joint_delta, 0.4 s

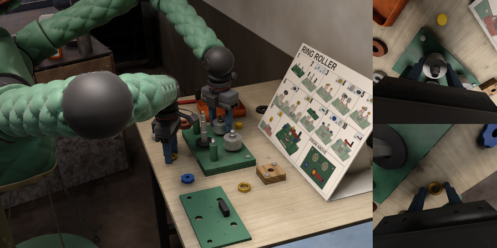R joints -44 118 38 140 95 -69 -80, 503 -294 13, 0 0 -100, -53 -85 0, 48. L joints 113 1 -111 92 -66 70 110, 678 -257 54, -1 0 -100, 46 -89 0, 51. Torso joints 456. Camera 255 -1399 700, 23 86 -46, 95 -30 -8

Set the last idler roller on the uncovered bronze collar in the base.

R500500500501500500501500 L499500499500499499500490
